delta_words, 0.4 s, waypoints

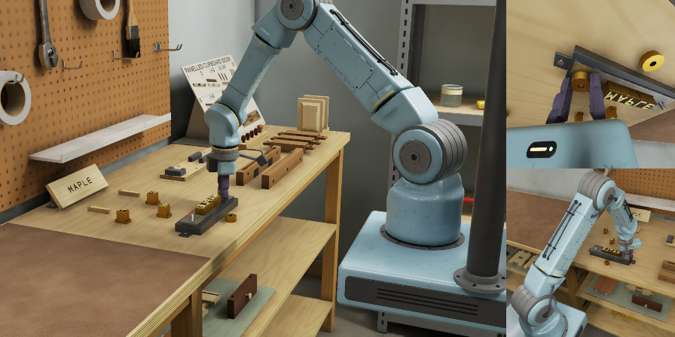R -64 511 1533, -1 100 -1, 28 -1 -96, 26. Base. Camera 551, 0 28 96, 100 -1 0

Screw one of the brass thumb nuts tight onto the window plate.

R left 12 down 1 away 3 cw 54 tipright 1 close 12 B500500500
